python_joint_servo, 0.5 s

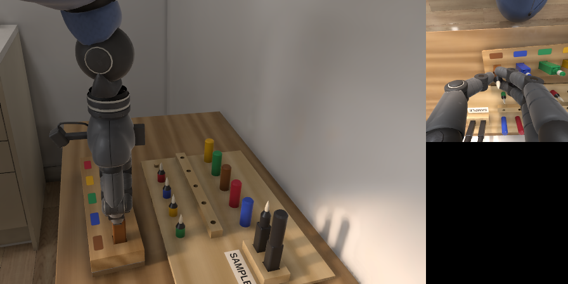R joints 116 36 -114 124 -72 13 79, 628 -144 113, 0 0 -100, -12 99 0, 1, tips 0 -16 176, 15 5 175, -15 11 176. Torso joints 591. Camera 718 -651 517, 11 87 -47, 99 -9 6
arm.servo_j([2.031, 0.626, -1.992, 2.159, -1.252, 0.225, 1.373])
arm.gripper.move(0.001)
arm.move_thumb(0.000, -0.016, 0.176)
arm.move_index(0.015, 0.005, 0.175)
arm.move_middle(-0.015, 0.011, 0.176)
torso.move(0.591)

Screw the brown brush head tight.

arm.servo_j([2.059, 0.615, -2.029, 2.160, -1.219, 0.234, 1.846])
arm.gripper.move(0.000)
arm.move_thumb(0.000, -0.010, 0.178)
arm.move_index(0.015, 0.013, 0.178)
arm.move_middle(-0.015, 0.002, 0.174)
